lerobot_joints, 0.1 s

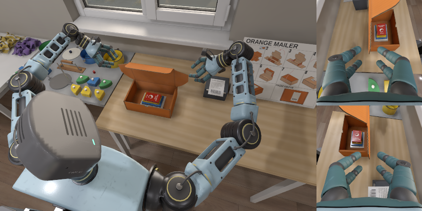R joints 81 39 -54 57 -72 92 -162, 608 -200 221, 9 71 -70, 99 0 12, 35, tips 19 -25 131, 19 25 131, -19 25 131, -19 -25 131. L joints 99 44 -92 54 -44 83 -173, 607 226 221, 9 -71 -70, -99 0 -13, 35, tips 18 25 131, 19 -25 131, -19 -26 131, -19 26 131. Torso joints 612. Base. Camera -9 -245 821, 54 22 -81, 28 -96 -7
{"right_j1.pos": 80.8, "right_j2.pos": 38.5, "right_j3.pos": -53.6, "right_j4.pos": 57.0, "right_j5.pos": -71.5, "right_j6.pos": 92.0, "right_j7.pos": -162.5, "right_grip.pos": 31, "right_thumb_x.pos": 18.9, "right_thumb_y.pos": -25.4, "right_thumb_z.pos": 131.3, "right_index_x.pos": 18.6, "right_index_y.pos": 25.5, "right_index_z.pos": 131.2, "right_middle_x.pos": -18.6, "right_middle_y.pos": 25.5, "right_middle_z.pos": 131.2, "right_ring_x.pos": -18.6, "right_ring_y.pos": -25.2, "right_ring_z.pos": 130.9, "left_j1.pos": 99.4, "left_j2.pos": 44.3, "left_j3.pos": -91.6, "left_j4.pos": 54.3, "left_j5.pos": -44.3, "left_j6.pos": 83.5, "left_j7.pos": -172.5, "left_grip.pos": 31, "left_thumb_x.pos": 18.4, "left_thumb_y.pos": 25.4, "left_thumb_z.pos": 130.9, "left_index_x.pos": 18.6, "left_index_y.pos": -25.4, "left_index_z.pos": 131.4, "left_middle_x.pos": -18.6, "left_middle_y.pos": -25.8, "left_middle_z.pos": 131.2, "left_ring_x.pos": -18.6, "left_ring_y.pos": 25.8, "left_ring_z.pos": 130.7, "t1.pos": 612.1, "forward.pos": 0.0, "left.pos": 0.0, "turn_left.pos": 0.0}

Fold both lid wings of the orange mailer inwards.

{"right_j1.pos": 76.1, "right_j2.pos": 39.7, "right_j3.pos": -53.6, "right_j4.pos": 64.2, "right_j5.pos": -72.7, "right_j6.pos": 85.3, "right_j7.pos": -161.6, "right_grip.pos": 23, "right_thumb_x.pos": 18.9, "right_thumb_y.pos": -20.4, "right_thumb_z.pos": 131.3, "right_index_x.pos": 18.6, "right_index_y.pos": 20.5, "right_index_z.pos": 131.2, "right_middle_x.pos": -18.6, "right_middle_y.pos": 20.5, "right_middle_z.pos": 131.2, "right_ring_x.pos": -18.6, "right_ring_y.pos": -20.2, "right_ring_z.pos": 130.9, "left_j1.pos": 96.7, "left_j2.pos": 45.9, "left_j3.pos": -91.7, "left_j4.pos": 62.1, "left_j5.pos": -45.7, "left_j6.pos": 75.6, "left_j7.pos": -171.6, "left_grip.pos": 22, "left_thumb_x.pos": 18.4, "left_thumb_y.pos": 20.4, "left_thumb_z.pos": 130.9, "left_index_x.pos": 18.6, "left_index_y.pos": -19.4, "left_index_z.pos": 131.4, "left_middle_x.pos": -18.6, "left_middle_y.pos": -20.8, "left_middle_z.pos": 131.2, "left_ring_x.pos": -18.6, "left_ring_y.pos": 21.8, "left_ring_z.pos": 130.7, "t1.pos": 612.0, "forward.pos": 0.1, "left.pos": -0.1, "turn_left.pos": 0.0}
